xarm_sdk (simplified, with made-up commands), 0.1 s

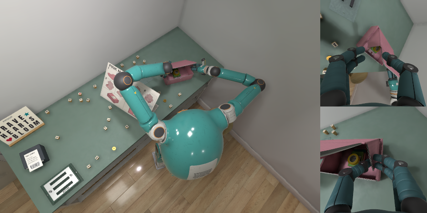R 560 -237 930, 71 28 -65, 25 -96 -15, 0, tips 0 -9 144, 12 6 144, -12 9 145. L 502 25 1041, 48 -28 -83, 62 -57 54, 39, tips 0 29 145, 12 -28 146, -12 -28 147. Base. Camera -193 411 2133, 36 -22 -91, -27 -95 12
right.set_servo_cartesian([560.2, -237.4, 929.9, -167.2, -48.2, 4.8])
right.set_gripper_position(0)
right.move_thumb(0.0, -9.1, 143.9)
right.move_index(11.5, 5.8, 143.6)
right.move_middle(-11.5, 8.8, 145.1)
left.set_servo_cartesian([502.4, 25.1, 1041.3, 147.0, -5.9, 51.0])
left.set_gripper_position(266)
left.move_thumb(0.0, 28.9, 145.2)
left.move_index(11.5, -27.7, 146.4)
left.move_middle(-11.5, -27.6, 146.8)
base.move(0.0, 0.0, 0.0)

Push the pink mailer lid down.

right.set_servo_cartesian([560.9, -237.9, 927.6, -167.4, -47.7, 5.0])
right.move_thumb(0.0, 1.3, 138.5)
right.move_index(11.5, 0.7, 142.0)
right.move_middle(-11.5, 7.3, 144.4)
left.set_servo_cartesian([502.8, -15.6, 1059.5, 150.0, 4.1, 64.3])
left.set_gripper_position(320)
left.move_thumb(0.0, 33.1, 145.2)
left.move_index(11.5, -32.1, 146.3)
left.move_middle(-11.5, -32.0, 146.8)
base.move(-0.2, 0.0, 0.0)
